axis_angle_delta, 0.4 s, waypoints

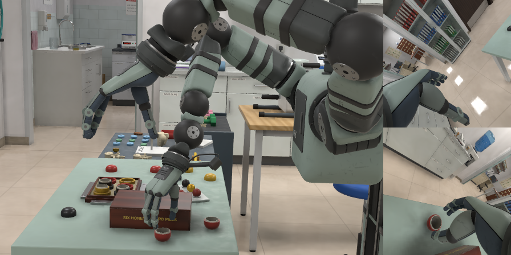R 426 68 50, 0 -1 -100, 60 80 -1, 49, tips 12 8 105, 20 71 106, 5 69 105, -9 34 56. L 468 377 309, 0 0 -100, -100 0 0, 81, tips 13 10 103, 18 -89 104, 3 -89 105, -11 -90 102. Base. Camera 329 1215 482, 3 -98 -19, -100 -4 3

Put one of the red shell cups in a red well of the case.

right position: 0.2 0.1 -2.6; rotation: 0.87 0.49 -0.05 0.1; gripper: 3.7; thumb: 0.0 0.5 0.0; index: 0.0 -0.5 0.0; middle: 0.0 -0.8 0.0; ring: 0.0 0.0 -0.1
left position: 0.1 0.0 0.0; rotation: 0.93 0.36 0.04 0.1
base: 0.0 0.0 0.0
